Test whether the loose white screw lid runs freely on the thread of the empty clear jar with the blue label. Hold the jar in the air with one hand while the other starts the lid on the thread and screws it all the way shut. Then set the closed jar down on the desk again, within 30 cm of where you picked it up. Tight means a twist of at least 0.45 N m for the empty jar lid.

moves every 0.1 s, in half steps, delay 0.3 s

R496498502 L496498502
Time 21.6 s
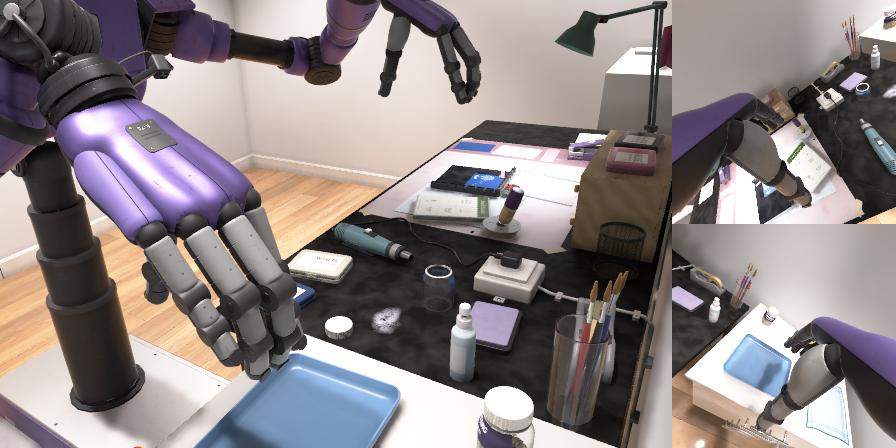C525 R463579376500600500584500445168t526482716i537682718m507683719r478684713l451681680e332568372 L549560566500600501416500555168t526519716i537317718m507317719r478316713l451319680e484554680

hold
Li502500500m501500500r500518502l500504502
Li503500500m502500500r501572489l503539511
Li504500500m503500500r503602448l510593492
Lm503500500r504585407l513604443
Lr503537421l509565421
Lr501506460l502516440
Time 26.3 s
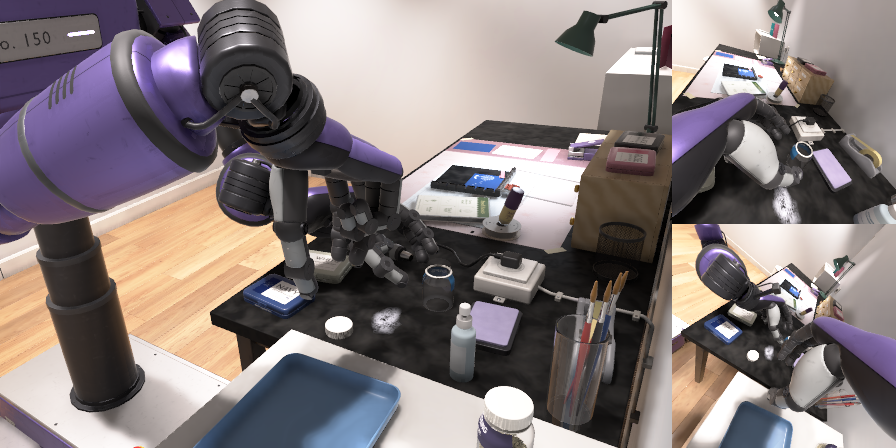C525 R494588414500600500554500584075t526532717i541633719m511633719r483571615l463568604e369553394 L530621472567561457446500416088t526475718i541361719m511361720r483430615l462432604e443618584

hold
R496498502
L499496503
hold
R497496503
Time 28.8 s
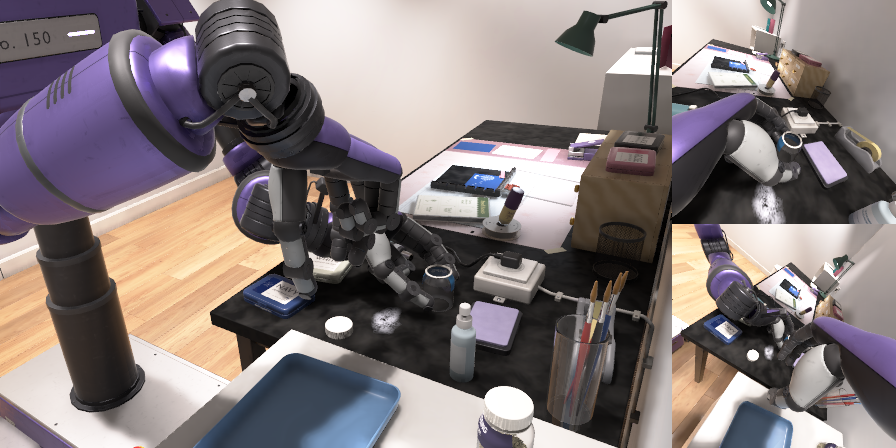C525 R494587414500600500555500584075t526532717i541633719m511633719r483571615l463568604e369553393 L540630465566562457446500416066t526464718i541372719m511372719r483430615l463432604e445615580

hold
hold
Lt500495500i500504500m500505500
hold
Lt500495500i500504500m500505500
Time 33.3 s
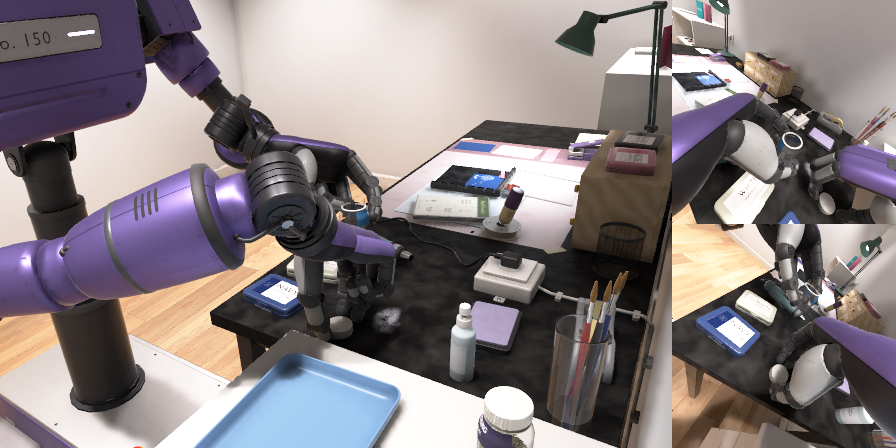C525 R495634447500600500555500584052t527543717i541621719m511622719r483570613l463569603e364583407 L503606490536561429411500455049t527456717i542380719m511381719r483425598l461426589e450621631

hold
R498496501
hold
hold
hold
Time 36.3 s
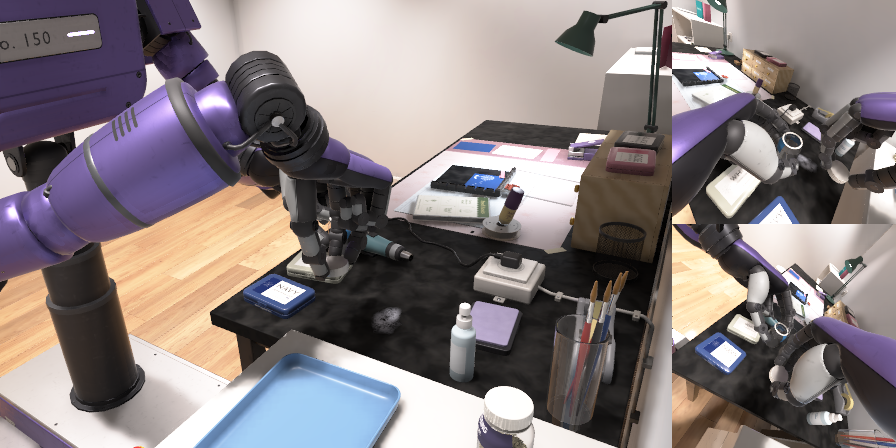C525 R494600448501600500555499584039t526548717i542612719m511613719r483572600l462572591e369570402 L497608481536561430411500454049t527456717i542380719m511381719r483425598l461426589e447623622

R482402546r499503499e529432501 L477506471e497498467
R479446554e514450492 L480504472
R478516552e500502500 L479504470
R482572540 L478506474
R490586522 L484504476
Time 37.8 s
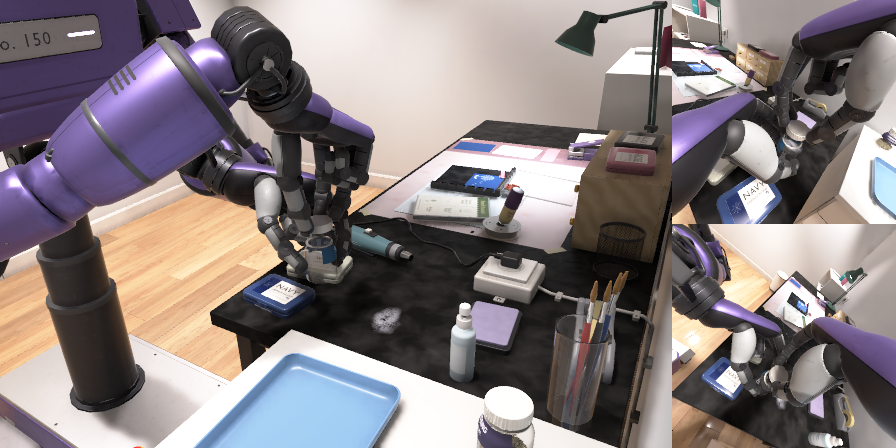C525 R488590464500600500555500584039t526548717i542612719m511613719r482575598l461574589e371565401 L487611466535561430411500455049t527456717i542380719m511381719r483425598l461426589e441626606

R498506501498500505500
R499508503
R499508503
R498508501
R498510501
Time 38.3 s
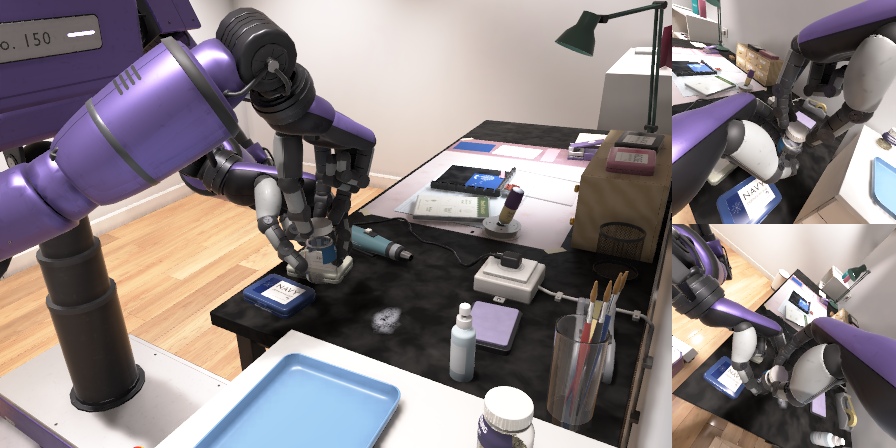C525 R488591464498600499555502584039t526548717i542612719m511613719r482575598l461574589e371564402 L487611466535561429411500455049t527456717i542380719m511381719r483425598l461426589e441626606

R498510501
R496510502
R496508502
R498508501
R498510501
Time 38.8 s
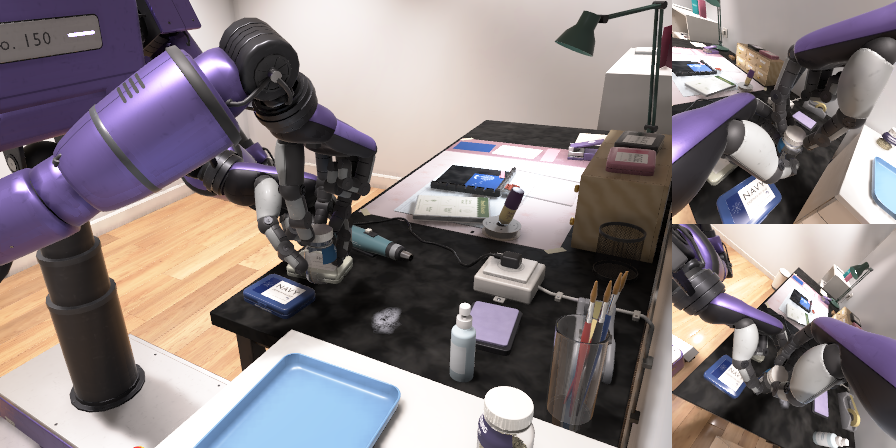C525 R488595464497600499555502584039t526548717i542612719m511613719r482575598l461574589e371565402 L487612466535561429411500455049t527456717i542380719m511381719r483425598l461426589e441626606

R498512501 Lt503474494i498512497m499514495
R496496502 L498496501
hold
hold
hold
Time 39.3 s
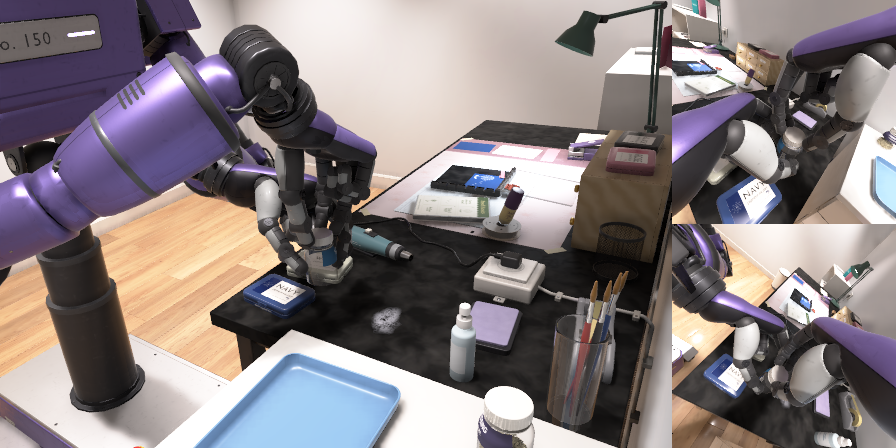C525 R488597464498600499555502584039t526548717i542612719m510613719r482575598l461574589e370567402 L487612465535562430411500455049t526456717i541380719m511381719r483425598l461426589e441626606

hold
hold
R498498501
Re505474491
Re503454475
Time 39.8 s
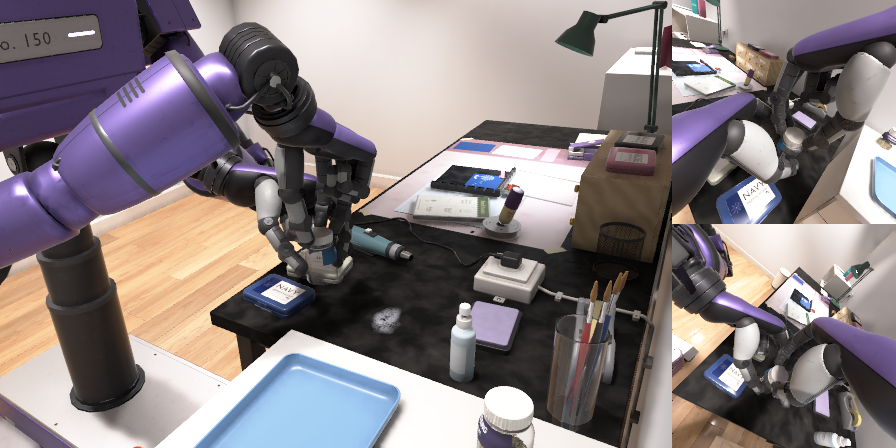C525 R488596464498600499555502584039t526548717i542612719m510613719r482575598l461574589e371566402 L487612465535561429411500455049t526456717i541381719m510381719r483425598l461426589e441626606

Re501450471
Re498454475
Re496452476
Re498454479
Rt504527493i497485496e499454481 L497498503
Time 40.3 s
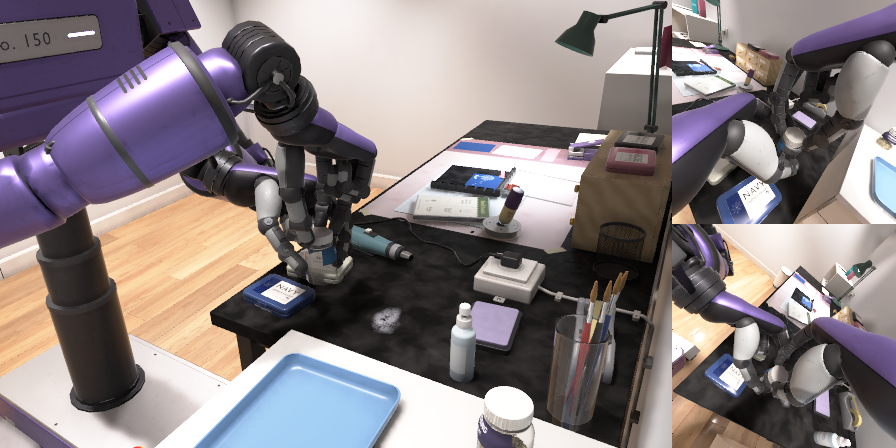C525 R488596464497600498554503584039t526548717i542612719m510613719r482575598l461574589e370558397 L487612466535561429411500455049t527456717i541381719m510381719r483425598l461426589e441626606

Re500454485
Re502454488
Re502452490
Re504454494
Re506456498
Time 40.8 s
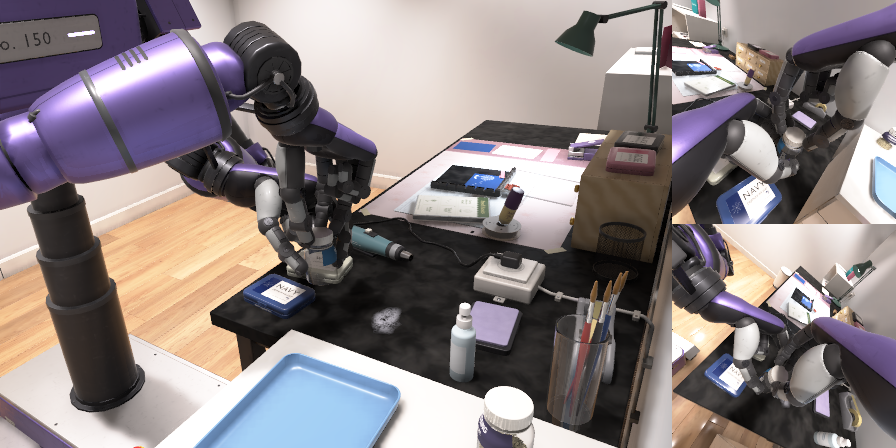C525 R488596464497600498554503584039t526548717i541612720m510613719r482575598l461574589e368543389 L487612466535561429411500455049t527456717i541381719m510381719r483425598l461426589e441626606

Re506456500
Re507454501
R497498499502506499500
R497498499499522498500
R498500501499538498500
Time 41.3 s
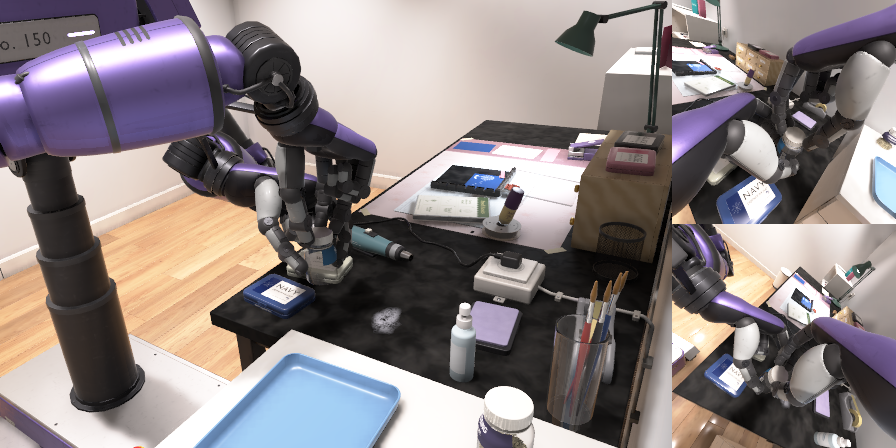C525 R488596464497600499554503584039t526548717i541612720m510613719r482575598l461574589e367527385 L487612466535561429411500455049t527456717i541381719m510381719r483425598l461426589e441626606

R496498502499546498500e483478485
R496498502499548498500
R498498501498550496500m500489497
R496500500498550496500e497498497
R496498502499550498500e503530501
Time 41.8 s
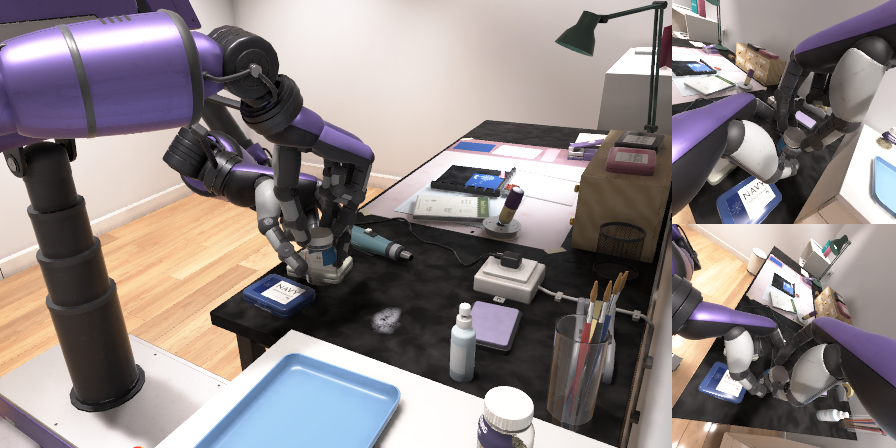C525 R488596464496600499576503564039t526548717i541612720m510613719r482575598l461574589e363518381 L487612465535561429410500455049t527456717i541381719m510381719r483425598l461426589e441626606

R496500502497550499500e515554511
R497502503496554500500e526572522
R498502505494560500500e539588536
R499500503494566502500e551572550
R499500503494572502500
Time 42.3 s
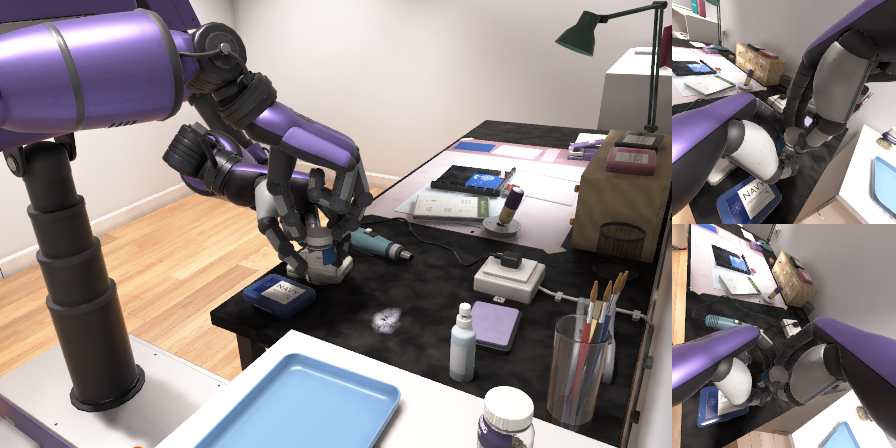C525 R488596464498600501598501519039t526548717i541612720m511613719r482575598l461574589e360517379 L487612466535562429411500455049t527456717i541381719m510381719r483425598l461426589e441626606

R500500504493576505500
R500500504493578505500
R500500504492580506500e581496596
R499500503492582506500e583486606
R498500505492584506500e581452611
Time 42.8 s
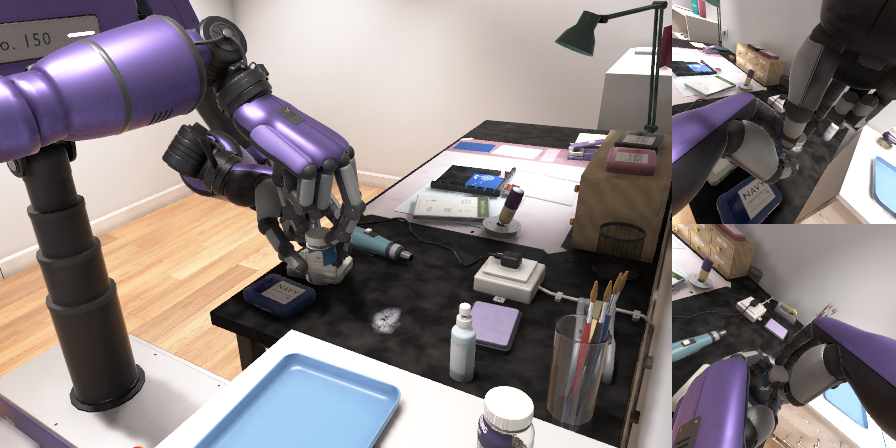C525 R489596464500600502591501458039t526548717i541612720m511613719r482575598l461574589e370530389 L487612466535562430411500455049t527456717i541381719m510381719r483425598l461426589e441626606

R498500505492584506500e577422617
R499496503492584506500e568424621
R498494501493580505500e557456617
R496496502495572504500e546476606
R496500502497556503500e534478588
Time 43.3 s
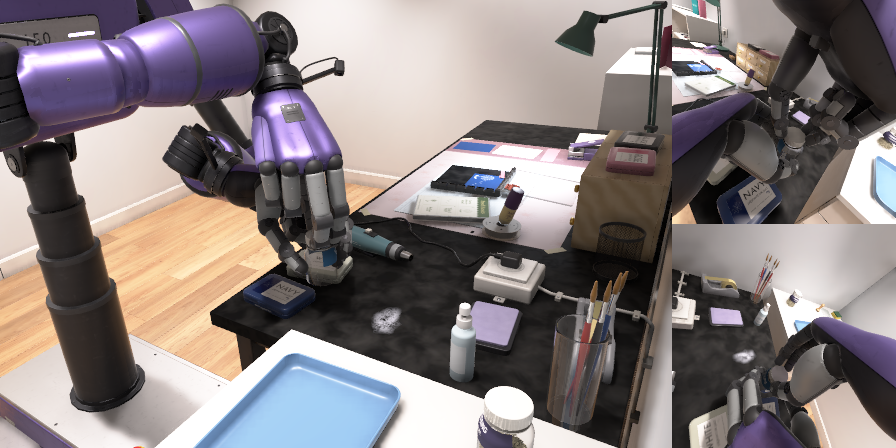C525 R489597464500600501525501403039t526548717i541612720m511613719r482575598l461574589e389521412 L487612466535562430411500455049t527456717i541381719m510381719r483425598l461426589e441626606

R498498501496540502500e522476569
R498494501496520502500
R496496502
hold
hold
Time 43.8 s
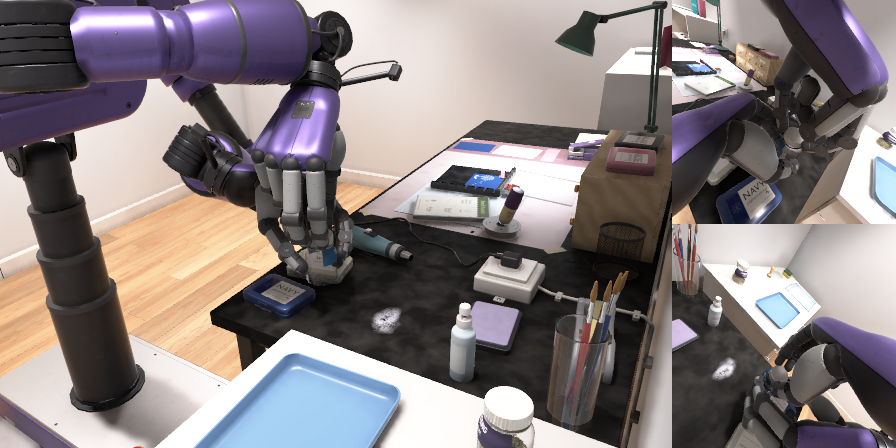C525 R489596464499600499469499405039t526548717i541612720m511613719r482575598l461574589e398510435 L487612466535561429411500455049t527456717i541381719m510381719r483425598l461426589e441626606

R496498502500500500500t503522495i498488497m500491497
Rt501508499i499495499m500497499 Lt501473494m500513496
Rt500499500i500501500m500501500l500500501
Rt500498500i500502500m500502500l500500501
Rt500498500i500504500m500503500l501500500
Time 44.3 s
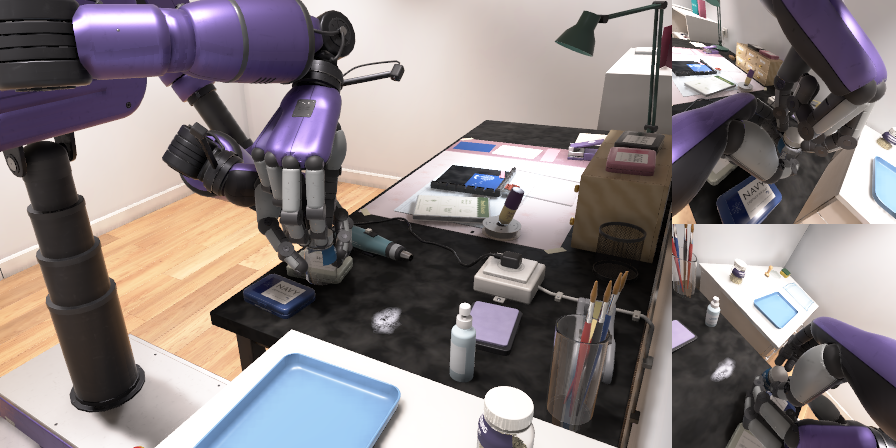C525 R488596464498600499469498405039t526548717i541612720m511613719r482575598l461574589e399509436 L487612466535561429411500455049t527456718i541381719m510381719r483425598l461426589e441626606

Rt500497500i500504500m500504500l501500500
Rt501495500i500508500m500507500r500500505l501499503
Rt501495500r500496510l502495506
Rt501498500r500498506l502496510
Rt500502500r501497509l500499506
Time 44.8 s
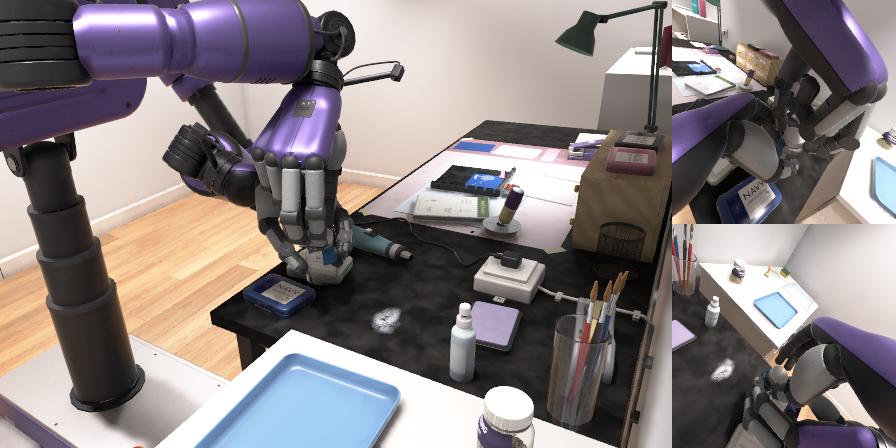C525 R488596463498600499469498405048t525543718i542617720m511617720r482576598l461574589e399510436 L487612466535561430411500455049t527456718i541381719m511381719r483425598l461426589e441626606

R498498501500498500500r501498508l500500505
R498498501500478500500r501498508l500500503
R496498502502452499500r499500504l501500503e485484459
R496500502502428499500r499500502l501500503e470484428
R496498502503412501500e457506403
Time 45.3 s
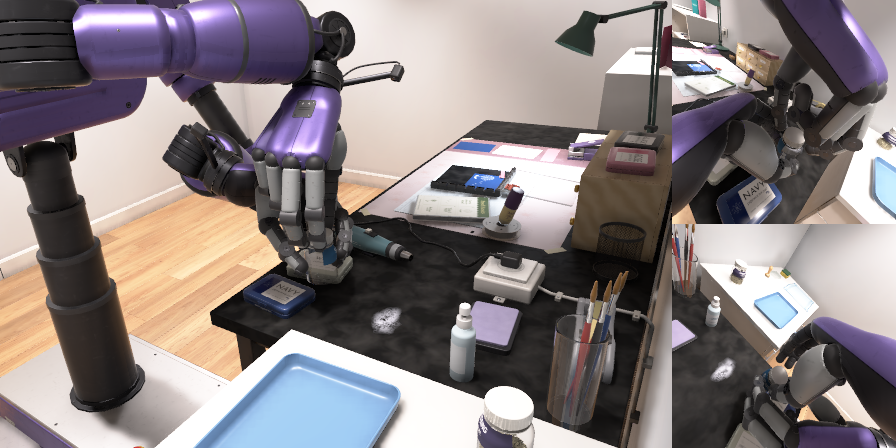C525 R488596463498600499469498405055t526541718i542622720m511622720r483571611l462570599e399510436 L487612466535561429411500455049t527456718i541381719m511381719r483425598l461426589e441626606

R496498502503404501500l501499502
R496500500504402500500
R496498502506402500500e427496387
R496496502506404500500
R496496502508412499500
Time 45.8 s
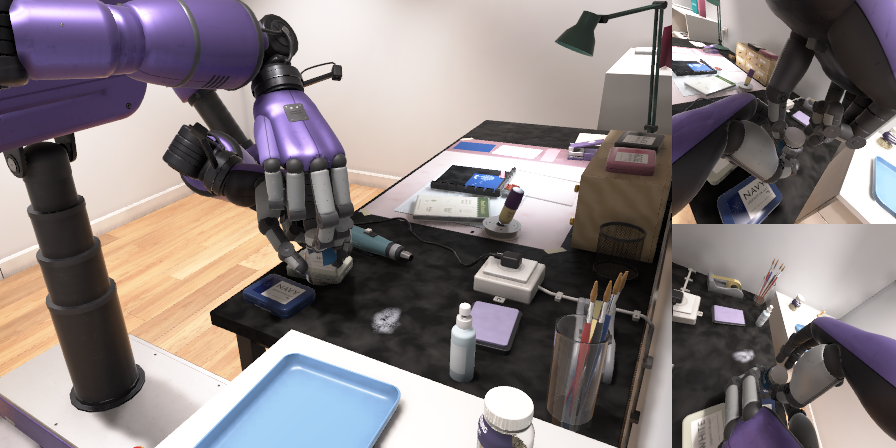C525 R489597463498600497547498412054t526542718i541622720m511622720r483570616l463569604e389505415 L487612466535561429411500455049t527456718i541381719m511381719r483425598l461426589e441626606

R496498500508424499500e434528419
R496498500508432499500
R496496502509440496500
R497496499509450496500e464534461
R498498496507472495500
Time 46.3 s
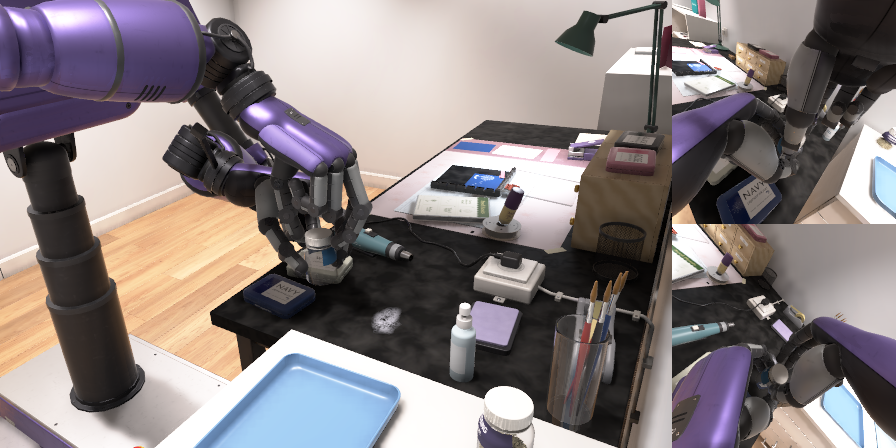C525 R488598464496600496596503471054t526542718i541622720m511622720r483570616l463569604e371503390 L487612466535561429411500455049t527456718i541381719m511381719r483425598l461426589e441626606

hold
hold
Ri500500499
R499498503502500499500t500504500i500495500m500496500
Rt500506500i500495500m500494500
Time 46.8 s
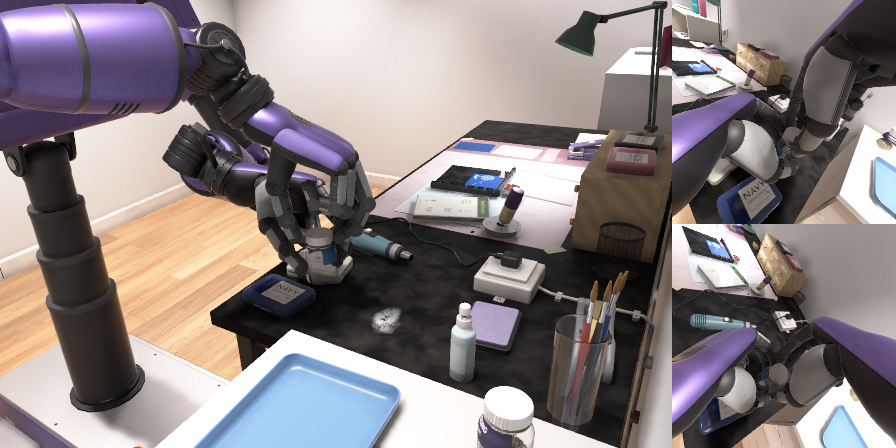C525 R488597464498600498600502509054t526542718i541622720m511622720r483570616l463569604e363506382 L487612466535561429411500455049t527456718i541380719m511381719r483425598l461426589e441626606

Rm500494500
Rt500501500i500494500m500494500
Ri500494500m500494500
Ri500499500m500494500
Rt500507499i500498499m500498499r500500499
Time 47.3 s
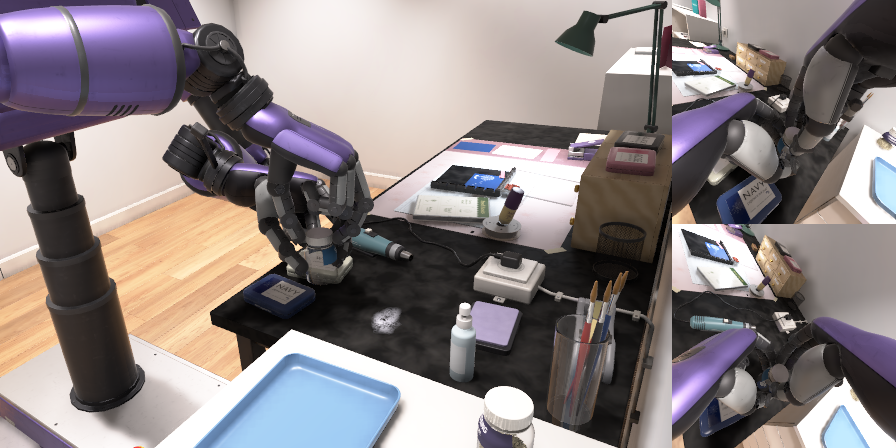C525 R488597464498600499600502509044t526546718i541617720m511616720r483570616l463569604e362506381 L487612466535561429411500455049t527456718i541380719m511381719r483425598l461426589e441626606

Rt501518496i499494498m500495497r500501496l500500497
Rt502523494i499491497m500493496r500500495l501501495
Rt502520495r500500495
R498498501500502500500i499490498m500490497r500500495l502501496
R498498501500518500500t502522494i498488497m500489496r500501495l501501496
R497498503500538500500t502523494m499488496r500501495l501501496
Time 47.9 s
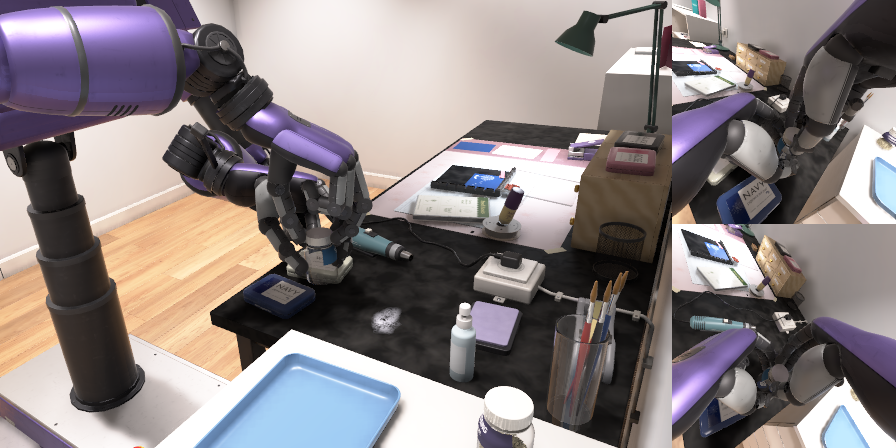C525 R488598464499600499600502509040t526547718i542614719m511613719r483571613l463569602e362507381 L487612466535561429411500455049t526456718i541380719m511381719r483425598l461426589e441626606

R497498503497556499500t502525494i498487497r500501495l500501496e543532536
R499498503496568502500t503527493i498486496m499487495r500501495l500501496
R499500503494574502500r499501495l500501496
R502498504494574502500r499501496l500501496
R500498504493576505500r499502497l500501497
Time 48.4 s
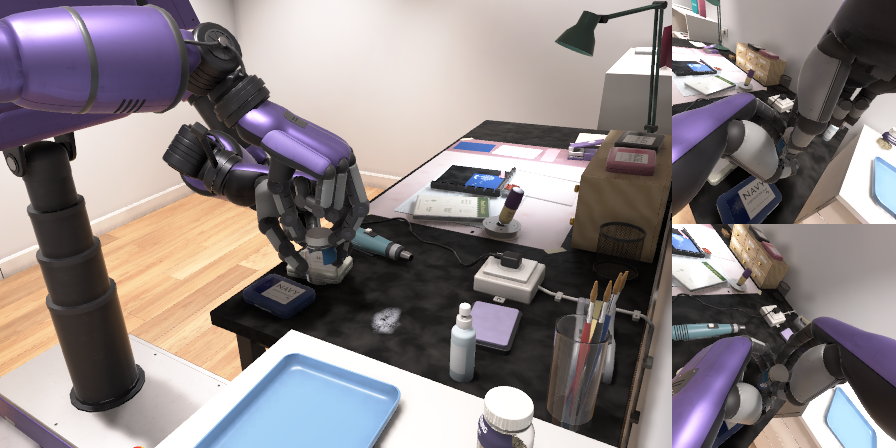C525 R488597464500600501598501483039t526548717i542614719m511613719r483571605l463571594e365508384 L487612466535561429411500455049t527456718i541380719m511381719r483425598l461426589e441626606

R499500503493576505500e577492602
R502500504493576505500r500503498l500501499
R500496504493576505500e569510608
R499498503493572505500
R499498503493568503500
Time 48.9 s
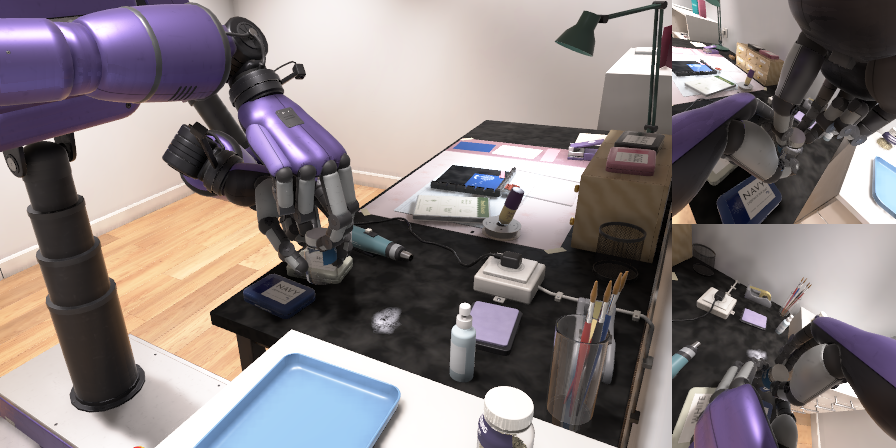C525 R488598464500600502562501421039t526548718i542613719m510612719r482573599l462573589e382509402 L487612466535562430411500455049t527456718i541380719m511381719r483425598l461426589e441626606

R499498503494560502500
R499498503494550502500e535524579
R498498501496540502500t509527493m500485495e528506566
R498498501496534502500e520490559
R498496501498532501500t513527493m499484494e519488557
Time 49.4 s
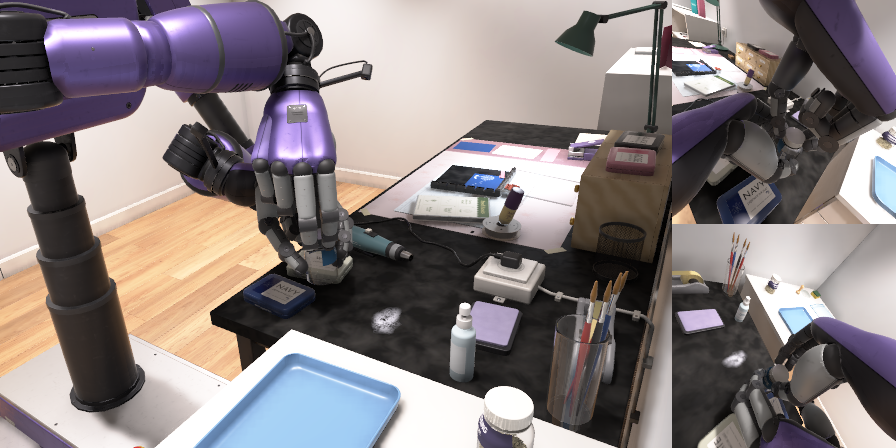C525 R488598464499600501499501400039t522548717i542613719m511614720r483575598l461573589e395514424 L487612466535562429410500456049t525456718i541380719m511380719r483425598l461426589e441626606

R497494499497530499500e518488553
R497494499498526501500e514494548
R497496499500522500500t515527493e514498544 Lt507475494m499516494
R498496501500514500500
Rt517527493
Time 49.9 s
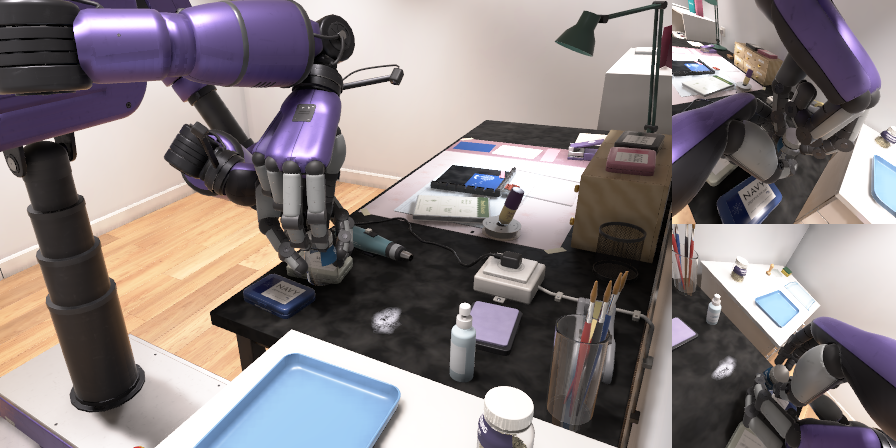C525 R488598464499600499467499406038t519549717i543612719m511614720r483575598l461573589e399510436 L487612465534561429410500457049t523455717i541380719m511379720r483425598l461426589e442626607

hold
Rt518527493
Rt515524494i497489497m500487495
R497496499498496501500t506510498i499495499m500495498 Lt508475494
R497496499500484500500t499500500i500501500m500501500
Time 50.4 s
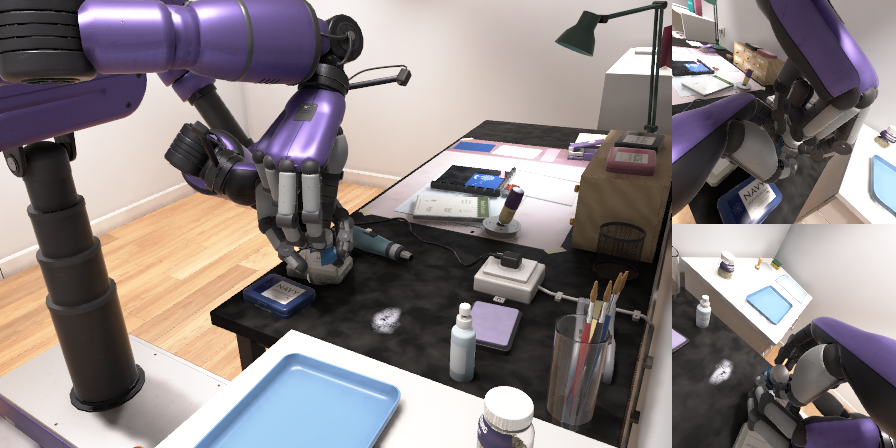C525 R488598464499600499459499409038t519549717i543612719m511613720r483575598l461573589e400508440 L487612466534561429410500457049t523455717i542380719m511379720r483425598l461426589e442626607

R496498502500478500500t500498500i500502500m500502500
R496498500501478502500t500498500i500503500m500503500
R497498503501486502500t500497500i500504500m500504500e500524496 L498496501500496500500
R498496501500496500500t503491500i499510500m500511500r500497506l501497506 Lt501473493m500512496
R496494502t506488500i499512500m500512500r500498506l501498505e506528508
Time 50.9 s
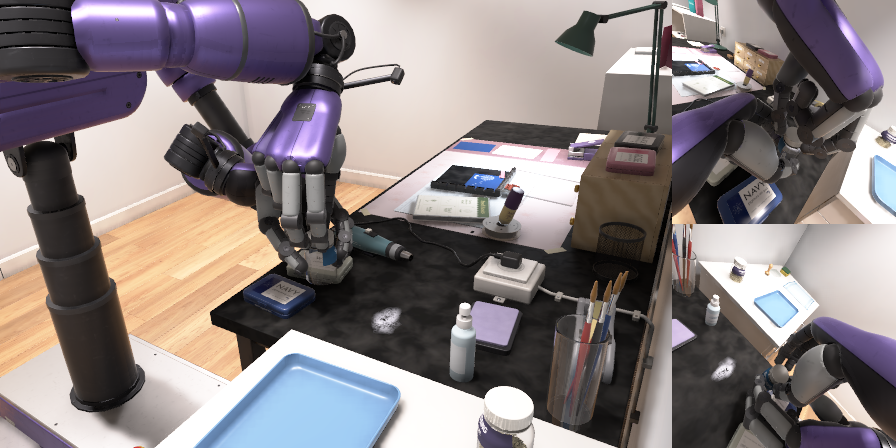C525 R488598464499600499471499404042t519546717i543614719m511614720r483575598l461573589e399506436 L487612466534562429410500456049t529456718i541380719m511382719r483425598l461426589e441626607

R497488503t506492500r500495507l501497510
R497474503t504498500r500498509l501499506
R497454499500500500500l500500505 L498498501
R496430491500494500500r500501506l501500503 Lt500474493
R492414480500488500500r500500504l501500503e488446488 L498498501
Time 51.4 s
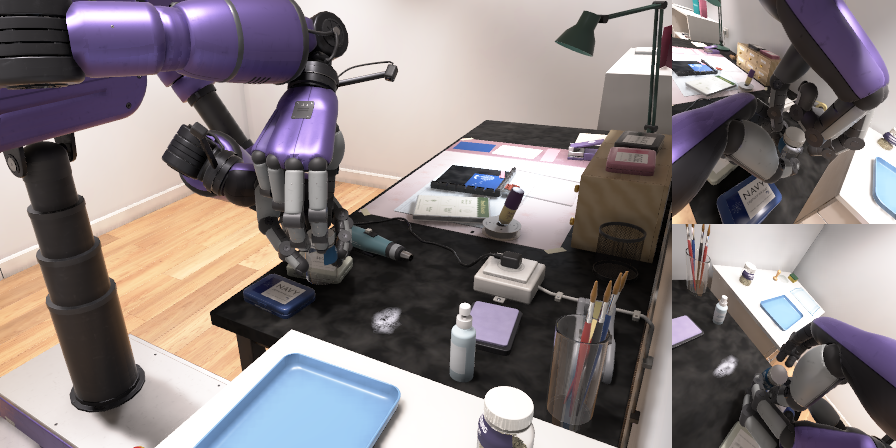C525 R488597464498600499477499403065t523536717i542626719m511627720r483573603l462571594e398508434 L487612466536562430411500455049t529456718i541380719m511382719r483425598l461426589e441626606

R489412463500476500500r500500504e475430465 L515498500500498500500
R487420449501462502500l500499502e461442438 L538496502500494500500
R483434433501456502500e445430425 L565498499500490500500
R480446422503458501500l501499502e434420424 L584500500502486499500
R477454414503462501500e431446418 L593498500502482499500
